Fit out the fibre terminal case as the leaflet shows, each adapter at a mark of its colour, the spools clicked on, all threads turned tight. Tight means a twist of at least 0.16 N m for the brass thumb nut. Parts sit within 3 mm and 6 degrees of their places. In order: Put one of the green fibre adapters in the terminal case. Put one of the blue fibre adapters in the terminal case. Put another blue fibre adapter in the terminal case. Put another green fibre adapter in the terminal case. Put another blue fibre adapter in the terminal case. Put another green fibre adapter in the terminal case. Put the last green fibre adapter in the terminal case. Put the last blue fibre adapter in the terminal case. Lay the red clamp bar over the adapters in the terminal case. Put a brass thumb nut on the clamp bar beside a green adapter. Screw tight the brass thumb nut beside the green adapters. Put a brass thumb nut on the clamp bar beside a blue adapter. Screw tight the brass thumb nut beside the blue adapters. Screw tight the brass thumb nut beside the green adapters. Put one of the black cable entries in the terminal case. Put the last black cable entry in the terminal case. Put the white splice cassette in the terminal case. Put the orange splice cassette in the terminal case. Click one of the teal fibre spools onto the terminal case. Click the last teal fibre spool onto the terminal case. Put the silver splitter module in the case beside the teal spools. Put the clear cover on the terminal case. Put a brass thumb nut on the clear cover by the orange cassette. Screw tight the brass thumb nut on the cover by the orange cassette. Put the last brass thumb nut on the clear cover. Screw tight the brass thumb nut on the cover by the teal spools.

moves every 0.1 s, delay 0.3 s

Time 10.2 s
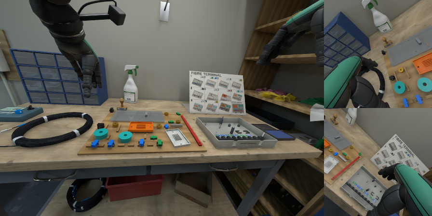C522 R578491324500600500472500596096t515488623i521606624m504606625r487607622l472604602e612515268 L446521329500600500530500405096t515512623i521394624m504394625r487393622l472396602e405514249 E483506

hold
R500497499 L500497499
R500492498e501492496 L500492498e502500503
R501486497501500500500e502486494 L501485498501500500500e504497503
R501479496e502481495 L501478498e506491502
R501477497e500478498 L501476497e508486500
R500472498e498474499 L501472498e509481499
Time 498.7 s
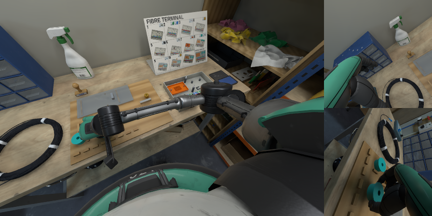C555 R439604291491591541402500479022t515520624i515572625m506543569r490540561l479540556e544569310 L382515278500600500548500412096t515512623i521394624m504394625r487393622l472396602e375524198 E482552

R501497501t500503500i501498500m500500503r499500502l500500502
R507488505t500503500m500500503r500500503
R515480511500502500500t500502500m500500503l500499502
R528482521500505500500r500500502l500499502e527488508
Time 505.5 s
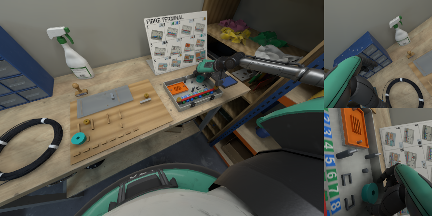C555 R558604384519589542410499544033t515513625i515580626m506543574r490541566l479539560e614538286 L382515278500600500548500412096t515512623i521394624m504394625r487393622l472396602e375524198 E482552

R502498503485500507500t500501499i500495499
R502498503484500506500t501508499i501489498m500500499r500500499l500500499
R502499503484500506500t500502500i499500500m500500501r500499500l500499500
R501500502488500505500t501508499i501494499m500500499r500500499l500500499
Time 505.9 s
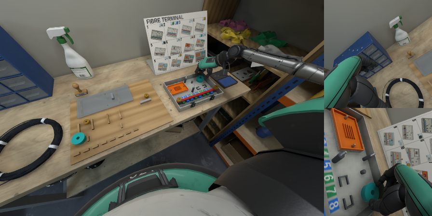C555 R558604384512596525410499544018t515523624i515569625m506543574r490541566l479539560e611540290 L382515278500600500548500412096t515512623i521394624m504394625r487393622l472396602e375524198 E482552

R501503501t499498501i499506501m500500501r500500501l500500501
R501505500
R500507499500501500500
R500508499
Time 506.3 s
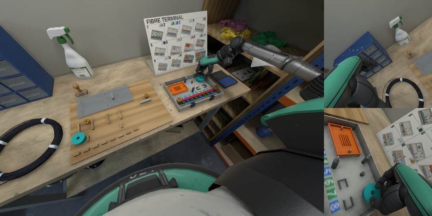C555 R559603384502600501410501544010t515528624i515564625m506543574r490540565l479539559e605543296 L382515278500600500548500412096t515512623i521394624m504394625r487393622l472396602e375524198 E482552

R500511499t500497500i499504501
R501514500
R501516500t501497501i500505502
R501517500t501497501i499507502
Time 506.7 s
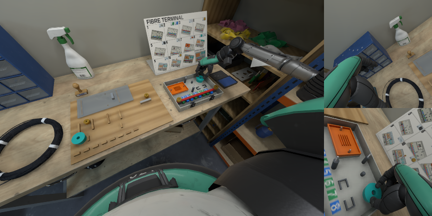C555 R559604385501600501410501544011t514528624i515565625m506543575r490540566l478539560e604544297 L382515278500600500548500412096t515512623i521394624m504394625r487393622l472396602e375524198 E482552

hold
Rt501497501i499508501
Ri499509501
Ri499510501
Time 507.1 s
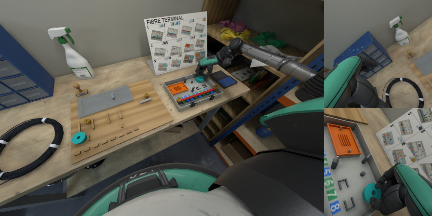C555 R559605385501600501410500545012t515527624i516564625m506543575r490540566l478539560e604545298 L382515278500600500548500412096t515512623i521394624m504394625r487393622l472396602e376524199 E482552

R501514499t501496501i499510502
R501509499i498511502
R500502500t501495502
R500494500i498511502
R495485498t500495500i499518501
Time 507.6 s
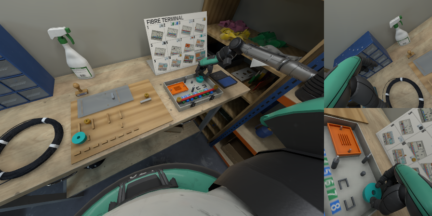C555 R559605385501600501410501545012t515527624i516565624m506543575r490540566l478539560e604544298 L382515278500600500548500412096t515512623i521394624m504394625r487393622l472396602e376524199 E482552

R489476493t499491499i500512499
R478478484t500487499i501509499
R465486476i501503499
R456494470500501501500t500494500e508492492
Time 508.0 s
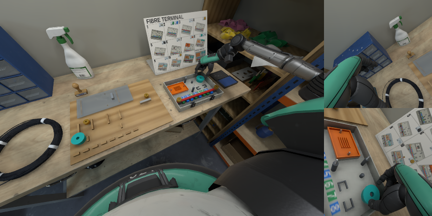C555 R557601383501600500410501544025t515521625i514580626m506543575r490540566l478539560e605543296 L382515278500600500548500412096t515512623i521394624m504394625r487393622l472396602e375524198 E482552

R452498468499501501500
R452499468
R452500468499501500500
R453500468
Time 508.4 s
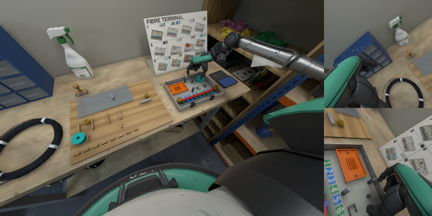C555 R543595373501600501411501545040t515509625i515585625m506543575r490540566l478539560e608540294 L382515278500600500548500412096t515512623i521394624m504394625r487393622l472396602e375524198 E482552

R452500468500501501500
R452500468
R453500468
R453500468499501500500e484506516
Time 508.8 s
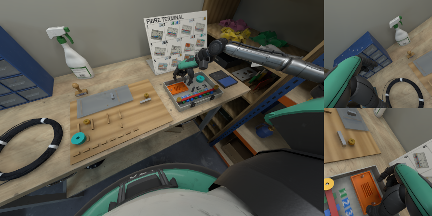C555 R526595362502600500411501546040t515509625i515585625m506543575r490540566l478539560e608540294 L382515278500600500548500412096t515512623i521394624m504394625r487393622l472396602e375524198 E482552

R452500468e481507518
R452500468500501500500e477509519
R453500468500501500500
R453499468
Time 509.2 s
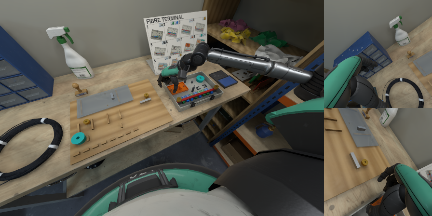C555 R506595348501600500412501548040t515509625i515585625m506543575r490540566l478539560e603543299 L382515278500600500548500412096t515512623i521394624m504394625r487393622l472396602e375524198 E482552

R453500468500501500500
R453500468
R453501468500501500500e458512518
R453500468e454510516
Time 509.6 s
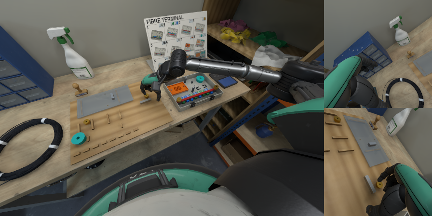C555 R487596335501600500413501549040t515509625i515585625m506543575r490540566l478539560e591548307 L382515278500600500548500412096t515512623i521394624m504394625r487393622l472396602e375524198 E482552

R453500469500501500500e451510513
R453499469500501501500e449509509
R453500468500501501500e448508505
R453499469500501500500e446507502
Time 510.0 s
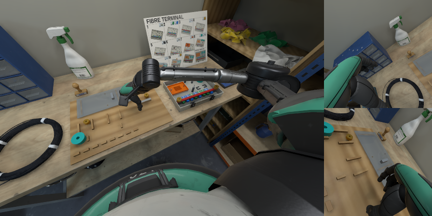C555 R467596321501600500414501550040t515509625i515585625m506543575r490540566l478539560e573553314 L382515278500600500548500412096t515512623i521394624m504394625r487393622l472396602e375524198 E482552

R453500469500501500500e445506498
R453501469e446504494
R453499469501501501500
R454500469
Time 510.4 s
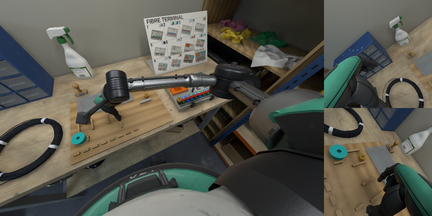C555 R445595306501600500415501552040t515509625i515585625m506543575r490540566l478539560e551556316 L382515278500600500548500412096t515512623i521394624m504394625r487393622l472396602e375524198 E482552

R455503469500501500500e450499483
R461508473500501500500e458491486
R472514481500501501500e471491489
R485514491
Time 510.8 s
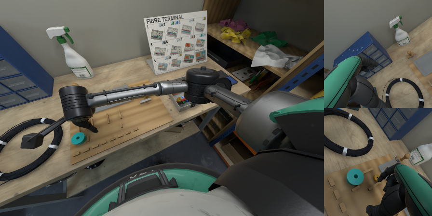C555 R428596294501600500415500553040t515509625i515585625m506543575r490540566l478539560e529557312 L382515278500600500548500412096t515512623i521394624m504394625r487393622l472396602e375524198 E482552

R495508497
hold
hold
hold
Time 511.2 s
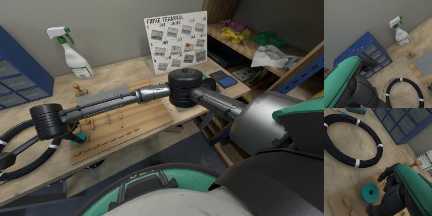C555 R415601285501600500416501554040t515509625i515585625m506543575r490540566l478539560e516555306 L382515278500600500548500412096t515512623i521394624m504394625r487393622l472396602e376524198 E482552

hold
hold
R500500501
hold
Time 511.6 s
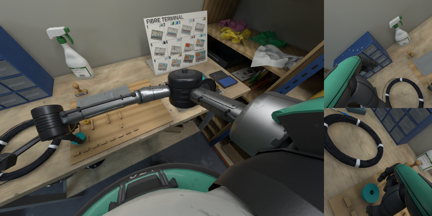C555 R415601285500600500416500554040t515509625i515585625m506543575r490540566l478539560e515556306 L382515278500600500548500412096t515512623i521394624m504394625r487393622l472396602e375524198 E482552

hold
hold
R499507499
R499514499
R499516499
